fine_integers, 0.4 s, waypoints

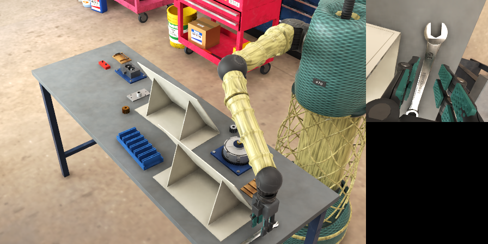R 884 132 51, 0 1 -100, 25 97 1, 38. Camera 1828 531 1301, -61 -49 -62, -62 78 -1
88406,13235,5055,-3911,-31162,-83,3769

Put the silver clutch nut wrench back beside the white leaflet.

86941,13886,11019,-3905,-31146,-71,3765
